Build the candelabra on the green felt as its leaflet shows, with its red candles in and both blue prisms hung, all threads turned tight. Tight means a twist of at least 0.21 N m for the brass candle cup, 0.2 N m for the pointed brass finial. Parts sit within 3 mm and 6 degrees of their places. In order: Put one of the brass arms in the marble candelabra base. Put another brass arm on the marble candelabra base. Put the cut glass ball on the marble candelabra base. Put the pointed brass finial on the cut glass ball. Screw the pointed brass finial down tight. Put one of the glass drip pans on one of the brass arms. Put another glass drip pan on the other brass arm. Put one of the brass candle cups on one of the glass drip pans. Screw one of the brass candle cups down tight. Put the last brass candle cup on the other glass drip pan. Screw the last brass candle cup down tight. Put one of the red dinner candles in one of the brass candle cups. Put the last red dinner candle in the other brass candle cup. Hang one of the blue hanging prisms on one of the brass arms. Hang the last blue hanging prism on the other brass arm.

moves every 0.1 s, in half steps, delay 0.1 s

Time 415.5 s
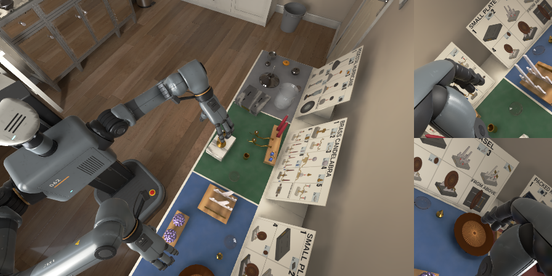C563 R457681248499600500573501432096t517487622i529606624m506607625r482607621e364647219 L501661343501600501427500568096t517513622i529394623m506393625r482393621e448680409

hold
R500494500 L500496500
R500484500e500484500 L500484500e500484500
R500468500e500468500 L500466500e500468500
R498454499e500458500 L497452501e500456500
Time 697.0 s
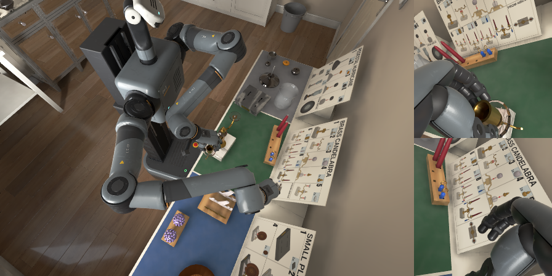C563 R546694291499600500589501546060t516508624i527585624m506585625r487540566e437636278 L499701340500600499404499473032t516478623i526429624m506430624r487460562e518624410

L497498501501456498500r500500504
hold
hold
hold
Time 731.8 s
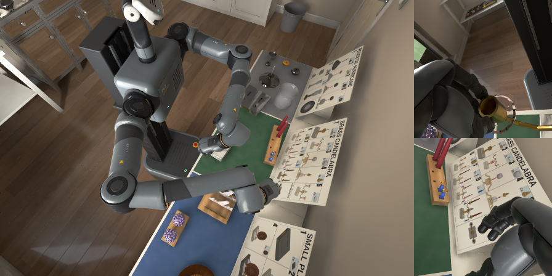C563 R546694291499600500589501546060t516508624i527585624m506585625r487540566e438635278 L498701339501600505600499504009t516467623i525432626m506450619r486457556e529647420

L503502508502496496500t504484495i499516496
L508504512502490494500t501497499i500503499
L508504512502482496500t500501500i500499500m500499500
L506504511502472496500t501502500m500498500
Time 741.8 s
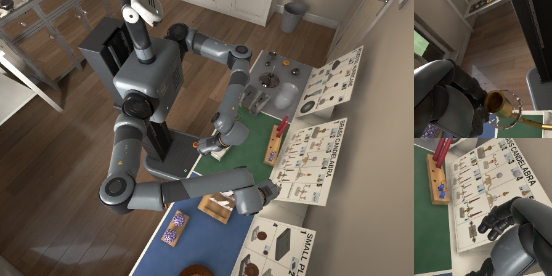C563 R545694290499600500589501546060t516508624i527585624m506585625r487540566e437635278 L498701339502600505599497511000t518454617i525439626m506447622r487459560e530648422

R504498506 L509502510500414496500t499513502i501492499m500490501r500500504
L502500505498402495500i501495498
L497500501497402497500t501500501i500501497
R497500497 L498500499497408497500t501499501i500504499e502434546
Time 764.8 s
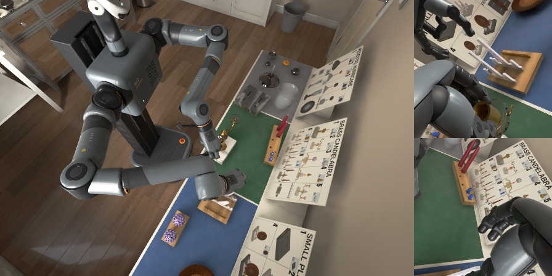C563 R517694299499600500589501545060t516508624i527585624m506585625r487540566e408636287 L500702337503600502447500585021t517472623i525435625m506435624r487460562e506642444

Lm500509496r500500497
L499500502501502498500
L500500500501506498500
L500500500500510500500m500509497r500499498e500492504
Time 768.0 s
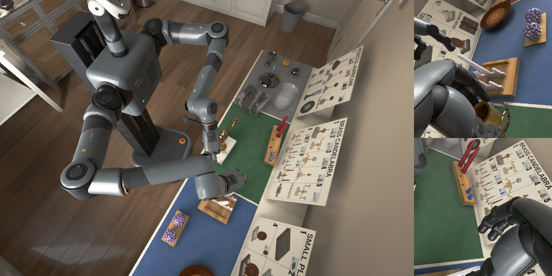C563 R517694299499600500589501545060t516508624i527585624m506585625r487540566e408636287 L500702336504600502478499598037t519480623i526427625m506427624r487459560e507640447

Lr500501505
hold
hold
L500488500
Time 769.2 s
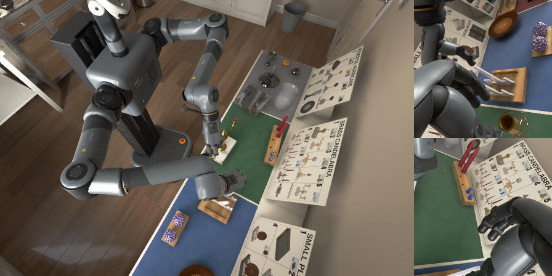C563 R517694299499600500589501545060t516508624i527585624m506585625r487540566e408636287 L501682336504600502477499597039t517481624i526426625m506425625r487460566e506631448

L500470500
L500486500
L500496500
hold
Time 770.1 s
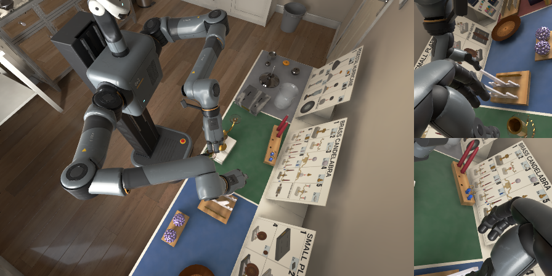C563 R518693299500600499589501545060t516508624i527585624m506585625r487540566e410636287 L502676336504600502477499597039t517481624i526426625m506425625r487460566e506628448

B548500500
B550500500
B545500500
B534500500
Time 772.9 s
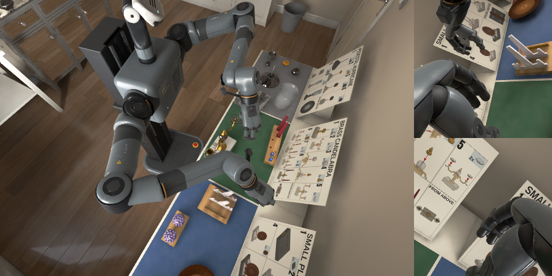C563 R543694288499600500586501448044t517517624i526577625m506577625r487540567e434636278 L536677351504600503477498597039t517481624i526426625m506425625r487460566e534629463

R458498471498538499500
R453500467500538500500
R451500466499538502500
R451500466499536502500
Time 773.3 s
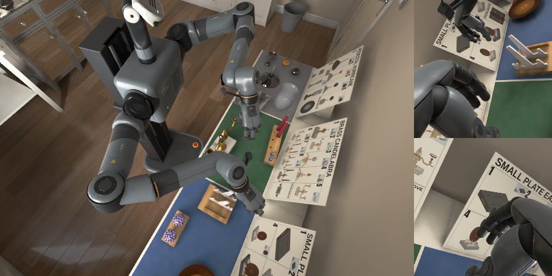C563 R533694282500600500567500426044t517517624i526577625m506577625r487540567e429634278 L536677351504600503477498597039t517481624i526426625m506425625r487460566e534629463

R453498467500536500500
R453500467500538500500
R451500466500538500500
R451500466501538503500
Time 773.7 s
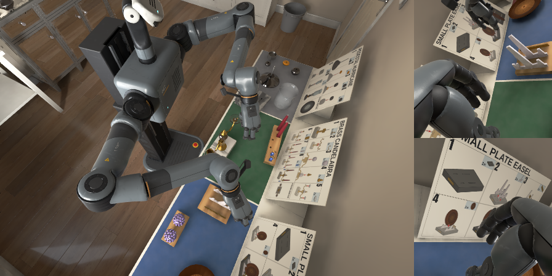C563 R523693274500600499543500410044t517517624i526577625m506577625r487540567e423632279 L536677351504600503477498597039t517481624i526426625m506425625r487460566e534629463

R451500466501538503500
R452500464500538500500
R454500465500536500500
R451500466499536502500
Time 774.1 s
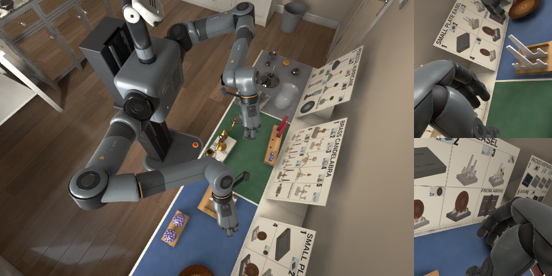C563 R512693266499600500516500401044t517517624i526577625m506577625r487540567e419631280 L536677351504600503477498597039t517481624i526426625m506425625r487460566e534629463

R451500466499538502500
R451500466500538500500
R451498466500538500500
R451498466499538502500
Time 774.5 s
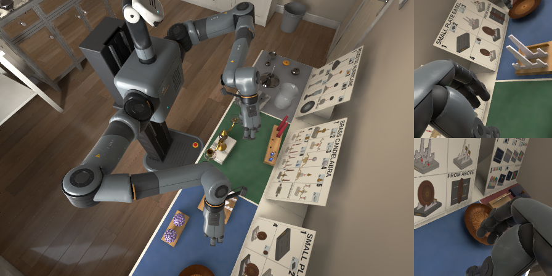C563 R502693259499600500488500401044t517517624i526577625m506577625r487540567e415629281 L536677351504600503477498597039t517481624i526426625m506425625r487460566e534629463

R454500465499538502500
R454500465500538500500
R451500466500538500500
R451500466499536502500
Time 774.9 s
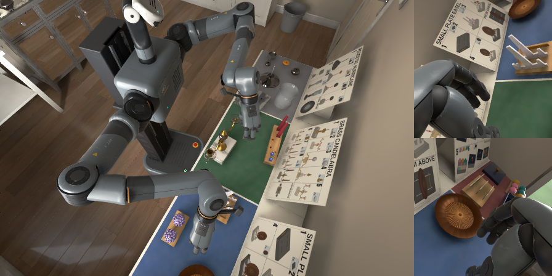C563 R492693251499600500460500409044t517517624i526577625m506577625r487540567e413628282 L536677351504600503477498597039t517481624i526426625m506425625r487460566e534629463

R451498466499536502500
R451500466500538500500
R451502466500538500500
R450504463500538500500
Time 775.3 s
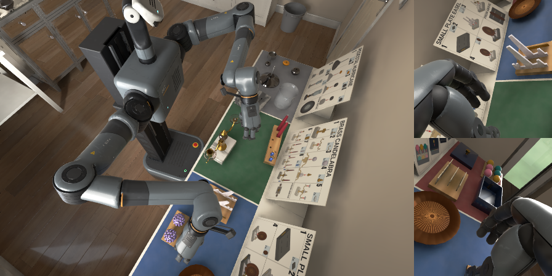C563 R481693244499600500435499424044t517517624i526577625m506577625r487540567e410627283 L536677351504600503477498597039t517481624i526426625m506425625r487460566e534629463

R449508463500538500500
R445516461499538502500
R442526458499536502500
R440534457500536500500
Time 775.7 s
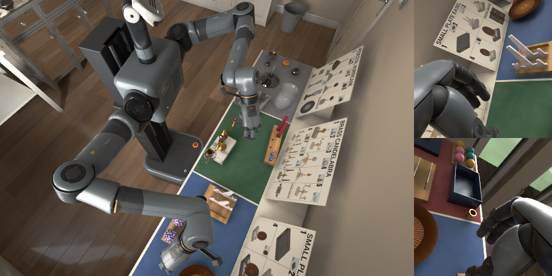C563 R469696235499600500416499445044t517517624i526577625m506577625r487540567e409627284 L536677351504600503477498597039t517481624i526426625m506425625r487460566e534629463

R438538456500538500500
R436540455500538500500
R437540454498538499500
R435540453497538501500
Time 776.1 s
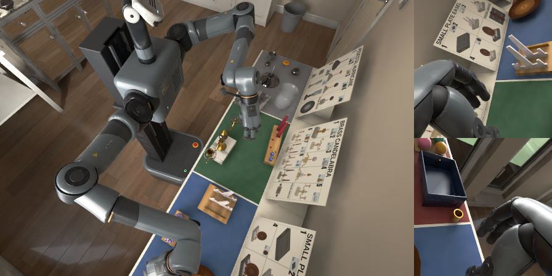C563 R455704225499600500404499471044t517517624i526577625m506577625r487540567e410628283 L536677351504600503477498597039t517481624i526426625m506425625r487460566e534629463

R436540455499536502500
R436540455500536500500
R437540454498536499500
R436540455498538499500e532526486
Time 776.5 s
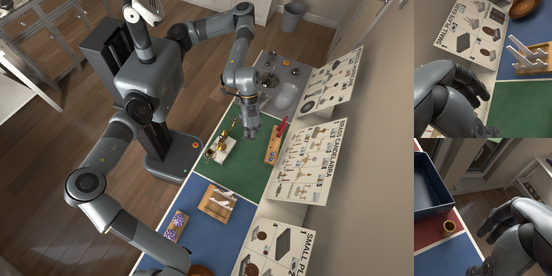C563 R441713215499600500400499499044t517517624i526577625m506577625r487540567e413632281 L536677351504600503477498597039t517481624i526426625m506425625r487460566e534629463

R438540456500536500500
R446536457498532499500
R453542467499528502500
R466542477499520502500
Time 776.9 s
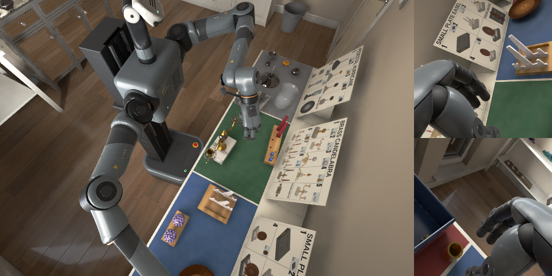C563 R428722206499600500403499526044t517517624i526577625m506577625r487540567e421639278 L536677351504600503477498597039t517481624i526426625m506425625r487460566e534629463

R481538488498510499500
R493530495498504499500
R498516499
hold
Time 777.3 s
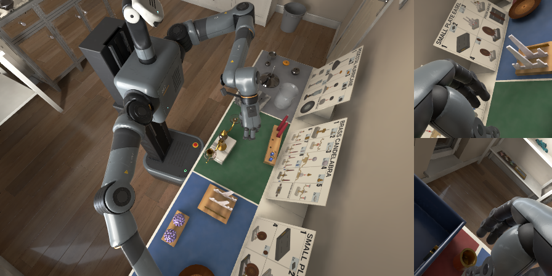C563 R425730203499600500406499533044t517517624i526577625m506577625r487540567e427648277 L536677351504600503477498597039t517481624i526426625m506425625r487460566e534629463

hold
hold
R500506500
R498516499
R498526499
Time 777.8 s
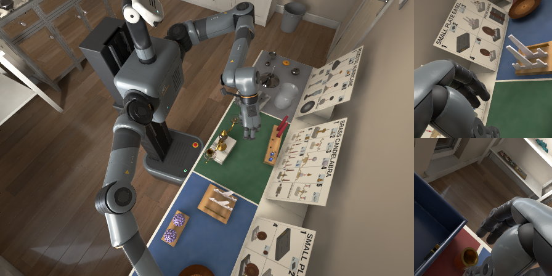C563 R425731203499600500405499533044t517517624i526577625m506577625r487540567e428649277 L536677351504600503477498597039t517481624i526426625m506425625r487460566e534629463

R498532499500498500500
R501532498
R500530500
R500524500
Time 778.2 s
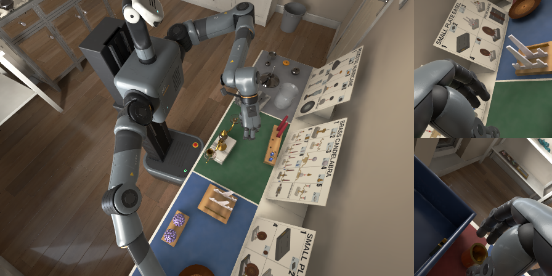C563 R425738203499600500405499532044t517517624i526577625m506577625r487540567e430654277 L536677351504600503477498597039t517481624i526426625m506425625r487460566e534629463

R500518500499500502500
hold
hold
hold
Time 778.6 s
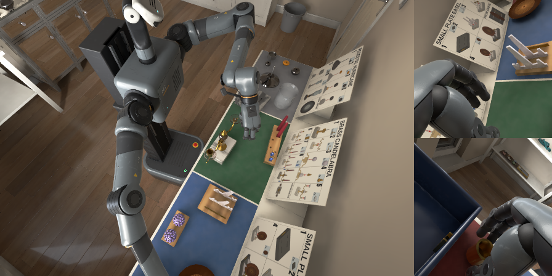C563 R425741203498600500405498532044t517517624i526577625m506577625r487540567e432658277 L536677351504600503477498597039t517481624i526426625m506425625r487460566e534629463

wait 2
R500500500t500505500i500495500m500495500
hold
Rt500505500i500495500m500495500
Rt500504500i500495500m500495500
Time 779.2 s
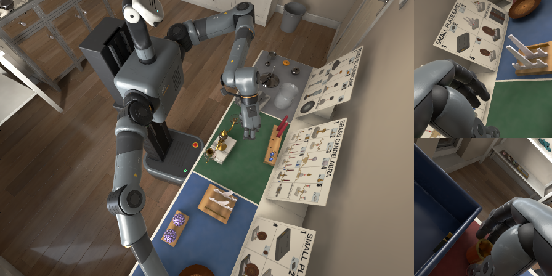C563 R425741203498600500405498532036t517521624i526573625m506573625r487540567e432658277 L536677351504600503477498597039t517481624i526426625m506425625r487460566e534629463

Rt500504500i500495500m500495500
Rt500504500i500495500m500495500
Rt500505500i500495500m500495500
Rt500505500i499495500m500495500
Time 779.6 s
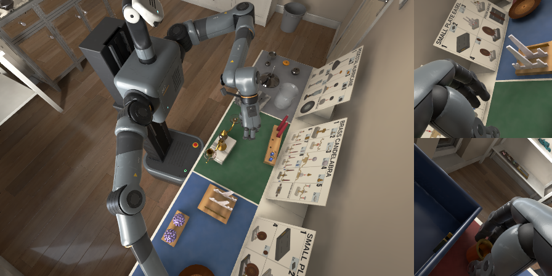C563 R424741203498600500405498532026t517525624i525567625m506567625r487540567e432658277 L536677351504600503477498597039t517481624i526426625m506425625r487460566e534629463

Rt500500499i500499500m500499500
Rt500504499i500498499m500498499r500500499
Rt501509497i500496498m500497498r500500497
Rt501513497i500494498m500495498
Rr500500497
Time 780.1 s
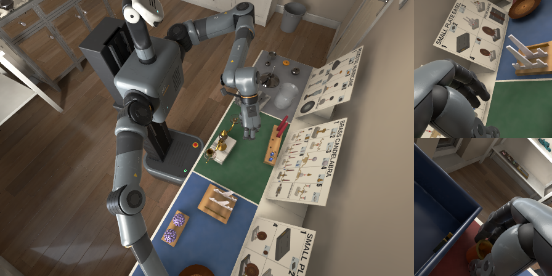C563 R425741203498600500405498532022t517527623i525565624m506566624r487540565e432658277 L536677351504600503477498597039t517481624i526426625m506425625r487460566e534629463

Rm500495498r500500497
Rr500500497
Rr500500497
Rr500500497
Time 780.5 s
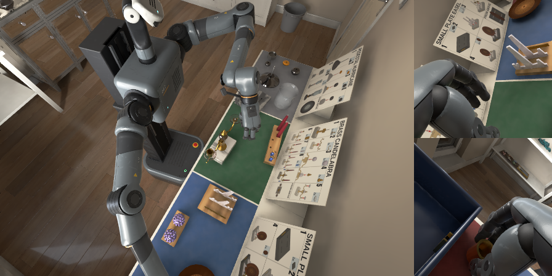C563 R425741203498600500405498532021t517527623i525565624m506566624r487540562e432658277 L536677351504600503477498597039t517481624i526426625m506425625r487460566e534629463

R500490500
R500476500r500501497
R499462506
R497452518
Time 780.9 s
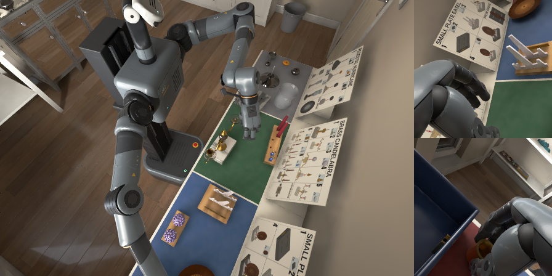C563 R425738203498600500405498532021t517527623i525565624m506566624r487541558e431656277 L536677351504600503477498597039t517481624i526426625m506425625r487460566e534629463

R498448536r500501499
R497450558
R497454568
R498460565
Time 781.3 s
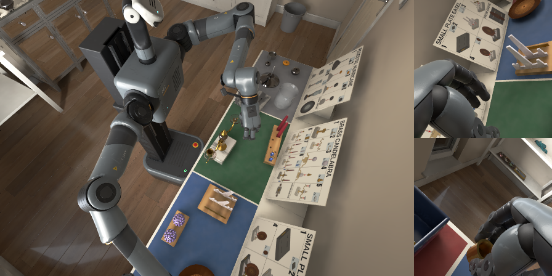C563 R424728212498600499405499532021t517527623i525565624m506566624r487542557e419641278 L536677351504600503477498597039t517481624i526426625m506425625r487460566e534629463

R499468552
R499478537
R499486522
R501494509
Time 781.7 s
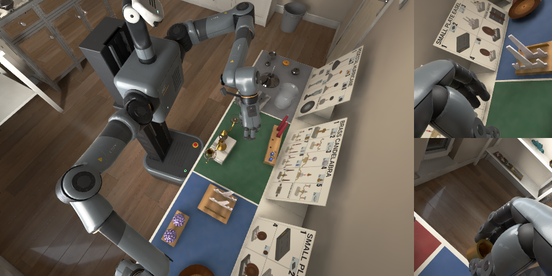C563 R424721222498600499405499532021t517527623i525565624m506566624r487542557e409631282 L536677351504600503477498597039t517481624i526426625m506425625r487460566e534629463

hold
hold
hold
B500500495
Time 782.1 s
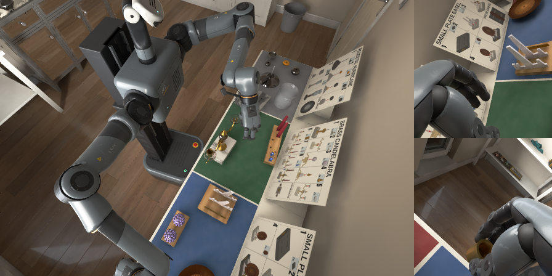C563 R424721223498600500405498532021t517527623i525565624m506566624r487542557e409630283 L536677351504600503477498597039t517481624i526426625m506425625r487460566e534629463

B500500481
R497498501 B500500462
R494500499 L497500497 B500500448
B500500448
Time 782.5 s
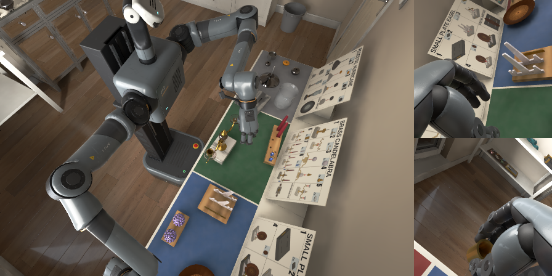C563 R411721224498600500408498539021t517527623i525565624m506566624r487542557e402630284 L532678343504600502485498599039t517481624i526426625m506425625r487460566e537629458

B500500460
B500500480
R506494502
R508496501500500500500 L506500507
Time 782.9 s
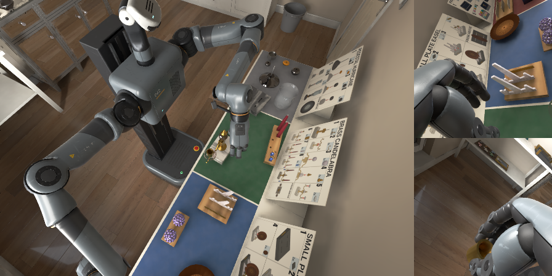C563 R391721226499600500412499548021t517527623i525565624m506566624r487542557e387630288 L524677332504600502495498600039t517481624i526426625m506425625r487460566e542629443

hold
hold
hold
hold
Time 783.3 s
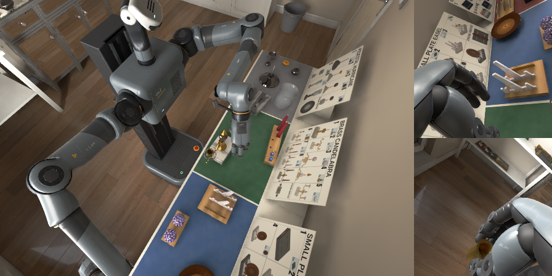C563 R393721226499600500412499547021t517527623i525565624m506566624r487542557e388630287 L525677333504600502494498600039t517481624i526426625m506425625r487460566e542629444

hold
R506494502502496496500 L507498514
R511490505505492493500 L515496526
R515486506507488490500 L524494541
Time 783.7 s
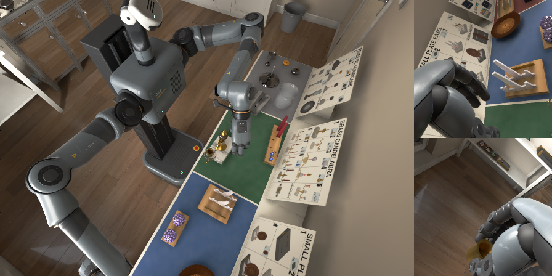C563 R394721226500600502411500546021t517527623i525565624m506566624r487542557e388630288 L526677335504600502494498600039t517481624i526426625m506425625r487460566e542629445

R520482509510484487500 L531492555
R528478510512480481500 L540492569
R532476512513476480500 L547490579
R532474512516476478500 L551490585e476492587
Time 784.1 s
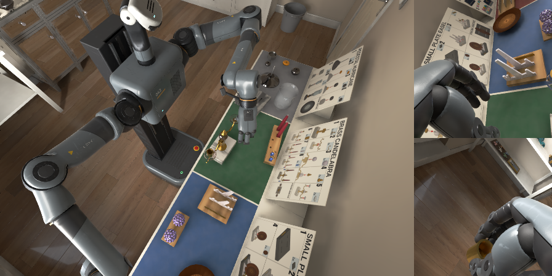C563 R399717228511599510406507534021t517527623i525565624m506566624r487542557e386628289 L533676348504600502494499600039t517481624i526426625m506425625r487460566e541629458

R535474511516474478500 L552490587e468488584
R535474509516474478500 L552490587
R535474511517474477500 L552490587
R535474511517474477500 L552488587
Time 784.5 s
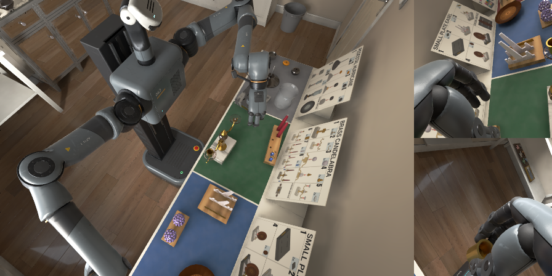C563 R407711231523594526403519517021t517527623i525565624m506566624r487542557e385626290 L544673367505600501494499600039t517481624i526426625m506425625r487460566e534628477

R537474511514474478500 L552488587
R537476511514474478500 L552490587
R537476511517474477500 L552490587
R537476509517474477500 L552488587
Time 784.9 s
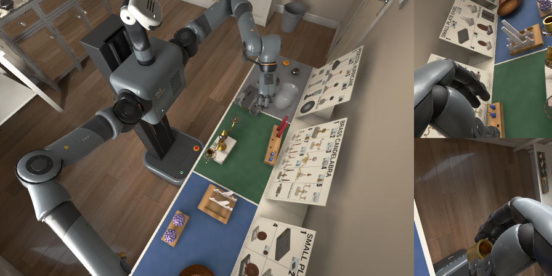C563 R415706234532585542406535501021t517527623i525565624m506566624r487542557e384625291 L555671387505600501494499600039t517481624i526426625m506425625r487460566e524627492

R537476509516474478500 L553488586
R537476511516474478500 L551490583
R537474511517476477500 L548490577
R537476509517476477500 L539492567
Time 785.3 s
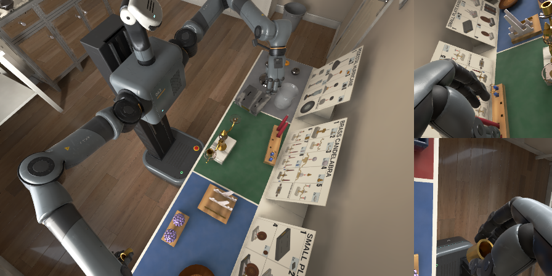C563 R424700237536573558415551489021t517528623i525565624m506566624r487542557e386626290 L566669405505600501494499600039t517481624i526426625m506425625r487460566e515626500

R537476509516474478500 L531494555
R539478510514474478500 L523496538
R540482513514474478500 L517496527502500501500
R540486517512472477500 L509498515
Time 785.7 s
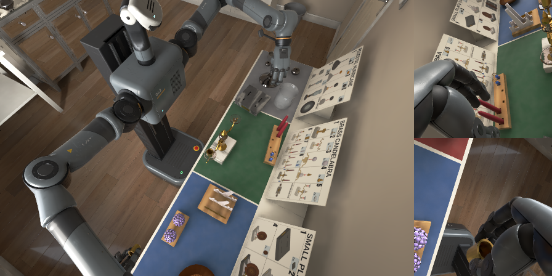C563 R432695239534559573428566480021t517528623i525565624m506566624r487542557e389628287 L572667416505600502494499600039t517481624i526426625m506425625r487460566e511625503

R541490520510472476500 L503500503
R543494523510472476500
R544498523509472478500
R545500526508472477500
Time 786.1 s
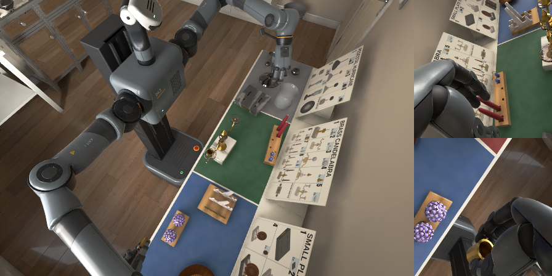C563 R441693245526547584446579473021t517528623i525565624m506566624r487542557e392629286 L572667417505600502494498600039t517481624i526426625m506425625r487460566e511625503

R545500526508472475500
R545500526508472475500
R545502526506474476500
R545502528506474476500
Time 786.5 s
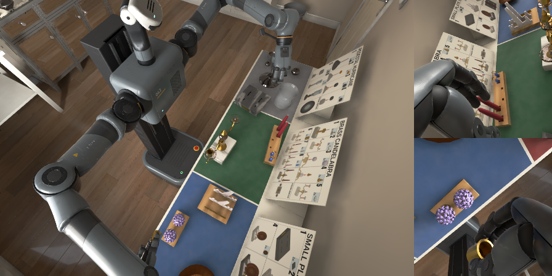C563 R451693250515538591467589468021t517528623i525565624m506566624r487542557e395631284 L572667417505600502494498600039t517481624i526426625m506425625r487460566e511625503

R545500528508472477500
R547500527508472477500
R547500527508472477500
R545500528508472475500
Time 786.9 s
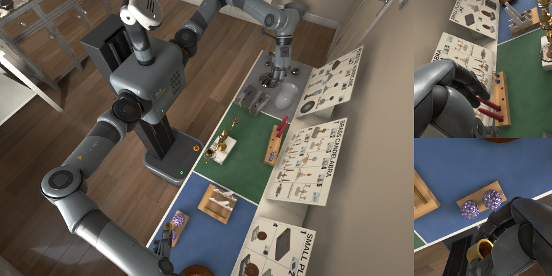C563 R460693257502531595490595469021t517528623i525565624m506566624r487542557e399633282 L572667417505600502494498600039t517481624i526426625m506425625r487460566e511625503

R545500528508472475500
R545500528508474477500
R546500529506474476500e530506491
R546500529506472476500
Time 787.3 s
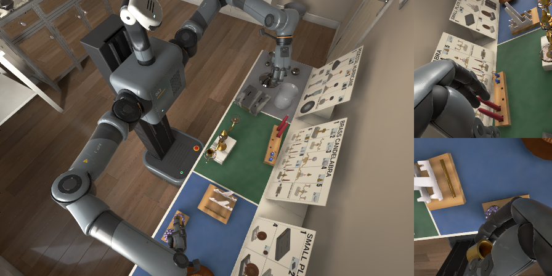C563 R470693263487527595514596475021t517528623i525565624m506566624r487542557e404636280 L572667417505600502494498600039t517481624i526426625m506425625r487460566e511625503

R546498529508472477500
R546498529508472477500
R546498529508472475500
R544498530508472475500
